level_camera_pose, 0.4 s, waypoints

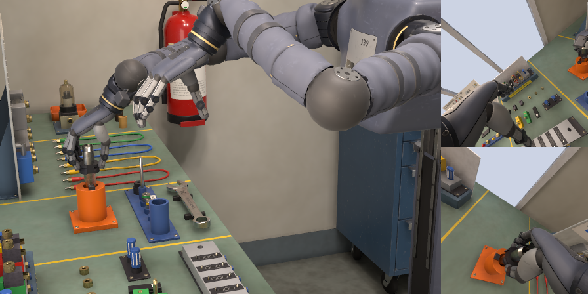R -308 552 1567, 0 100 0, -99 0 -10, 39, tips 15 22 124, 21 75 126, 4 76 125, -12 71 122, -28 73 110. L -95 364 1286, 0 100 0, 97 0 25, 96, tips 15 12 123, 21 -106 124, 4 -106 125, -13 -107 122, -28 -104 102. Base. Camera 697, -1 31 95, 100 2 0
R423638642500600500401500490039t500500500i500500500m500500500r500500500l500500500 L476591571500600500597500525096t500500500i500500500m500500500r500500500l500500500 B500500500

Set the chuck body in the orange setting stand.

R423640642500600500401500490024t501517496i499488498m501493498 L476591572500600500597500525096
